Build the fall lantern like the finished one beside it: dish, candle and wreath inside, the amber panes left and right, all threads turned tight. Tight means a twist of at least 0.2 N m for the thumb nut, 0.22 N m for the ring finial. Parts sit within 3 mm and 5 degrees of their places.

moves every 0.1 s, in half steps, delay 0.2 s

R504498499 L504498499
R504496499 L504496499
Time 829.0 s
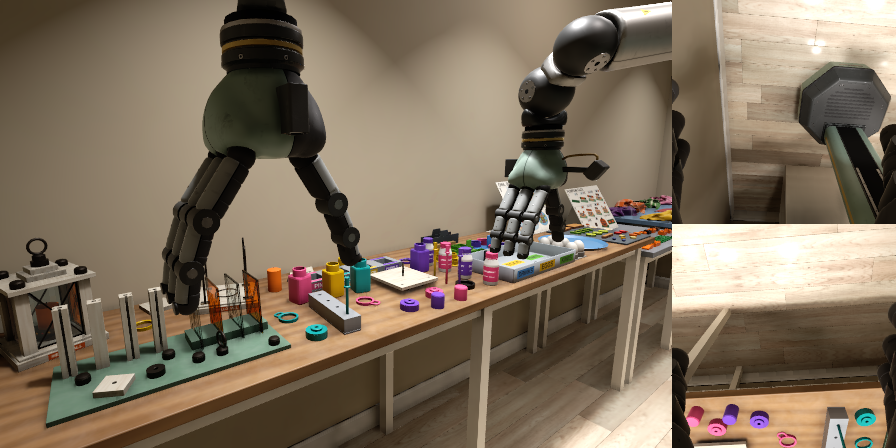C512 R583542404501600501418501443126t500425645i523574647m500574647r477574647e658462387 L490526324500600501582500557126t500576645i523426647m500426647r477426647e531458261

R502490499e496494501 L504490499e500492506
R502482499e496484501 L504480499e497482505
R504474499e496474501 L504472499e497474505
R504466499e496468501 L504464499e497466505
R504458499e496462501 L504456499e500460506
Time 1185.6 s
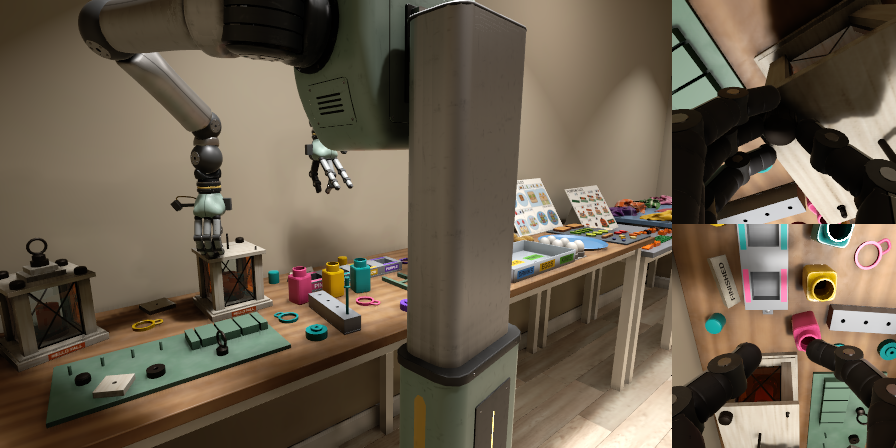C512 R488531540501600500563500422030t500476645i523602629m500523646r477601631e555430555 L418563490499600501518499598019t500517645i523488645m500480647r477489645e401447432

L507500496500614500500t500494498e501510504
L505500495500612500500e504502507
L505500495498614499500e501506504
L505500495498612501500t500496498r500499500
L502502493500612500500
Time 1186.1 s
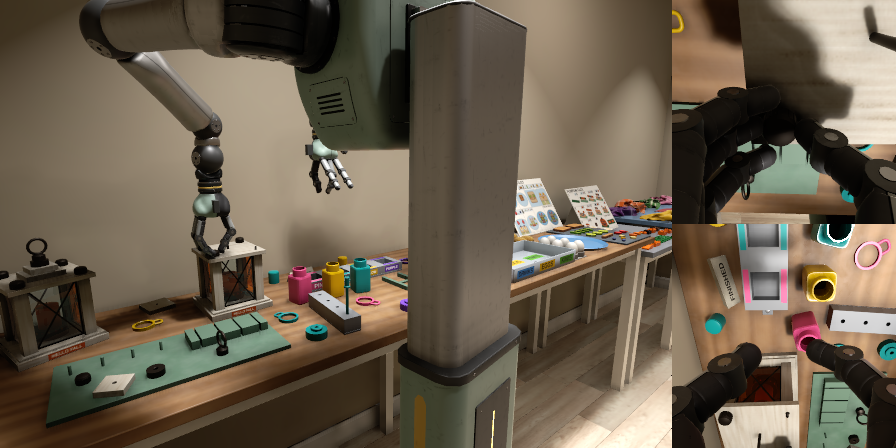C512 R488531540500600500563500422030t500476645i523602629m500523646r477601631e555430555 L419563490499600501594500535019t500516644i523488645m500479647r477489645e401447432

L502500493500590500500
L501500496500542500500t500493498m500512496r500501500
Lt500491498i500502500m500513496r500502500
Lt500490497r500503499
Lt500491497
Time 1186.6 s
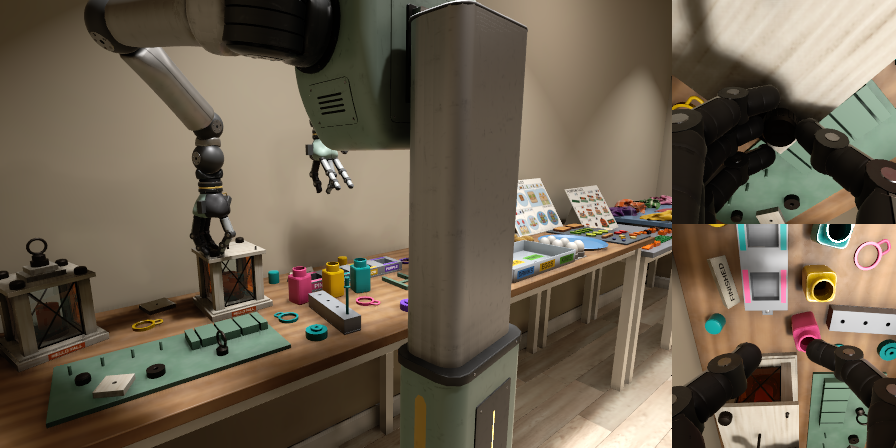C512 R489531541500600500563500422030t500476645i523602629m500523646r477601631e555430555 L419563490499600501597501475019t500516644i523489645m500479647r477489645e402444434

L499500496500502500500t500496498i500500499m500507498r500501500
L499500496500504500500t500501500i500499500m500501500r500498501
L497500497500506500500i500498500m500499500
L499500496500508500500t500501500i500497501r500497501
L499498498500480500500t500501500m500499500r500497500
L499498498500432500500t500501500i500497501m500499500
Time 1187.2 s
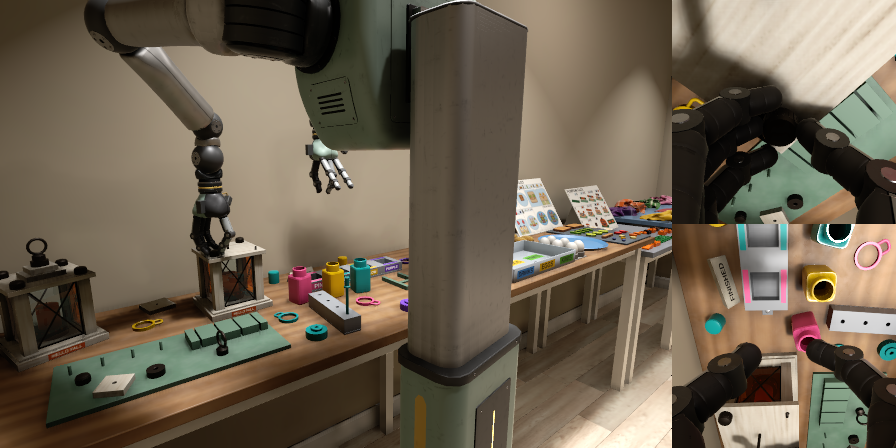C512 R489531541500600500563500422030t500476645i523602629m500523646r477601631e555430555 L419563490500600501596500471022t500518645i523489645m500478647r477489645e402444434

L499498498500400500500t500505500i500494500m500495500r500494500
L499498498501388502500t500507500i500492501r500492501
L501498498501386502500i500492501m500498499r500492501
L501498498500386500500t500503500m500501499r500494501
L502498499500386500500m500503499e494522493
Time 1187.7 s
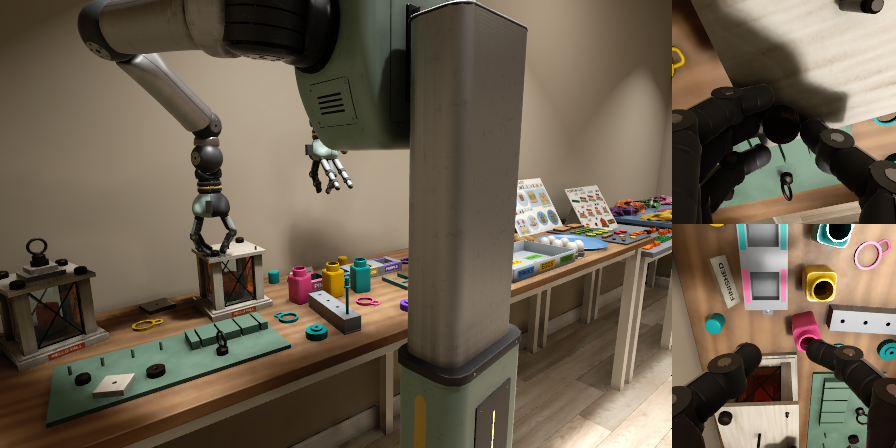C512 R488531540500600500563500422030t500476645i523602629m500523646r477601631e555430555 L418563490499600501590500543031t500523645i523482646m500474647r477482646e400450430

L502498499500388500500
L501500498500386500500i500499500
L501500498500386500500
L501498498500388500500
L501498498501388502500
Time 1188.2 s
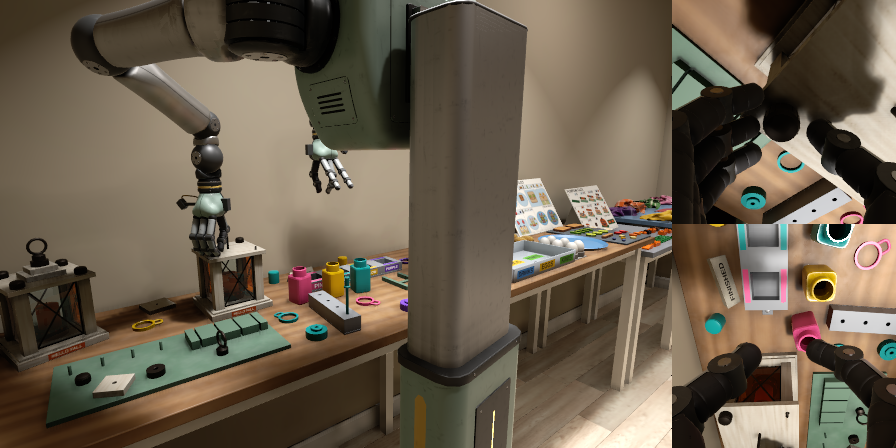C512 R488531540500600500563500422030t500476645i523602629m500523646r477601631e555430555 L419563490500600501507499600031t500525645i523478646m500476646r477478646e398457427

L501498498501388502500e499522498
L501498498500388500500
L501498498500386500500
L501498498500386500500e501514498
L501500498500386500500e503500503
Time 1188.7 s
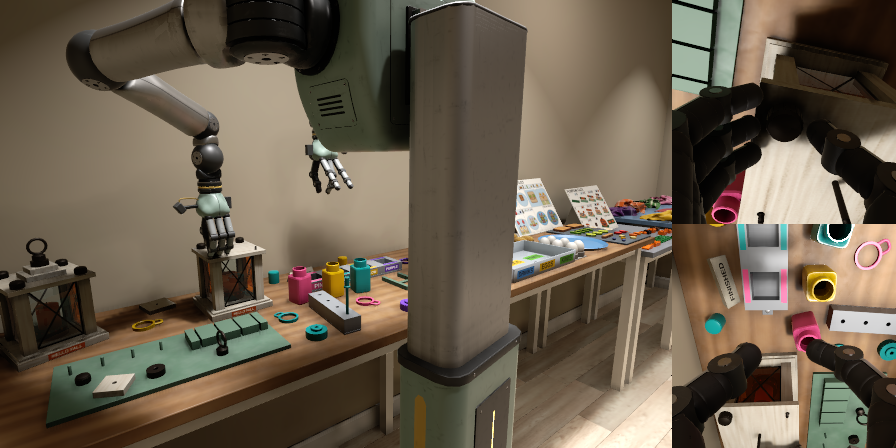C512 R488531540500600500563500422030t500476645i523602629m500523646r477601631e555430554 L419563490500600501417499556030t500525645i523478646m500476646r477478646e398464425

Re496506501 L502500499500388500500e501500504
L501500498500386500500e501498504
L501498498500386500500e501500502
L500496500500386500500e502496506
L501500498500386500500e501504504
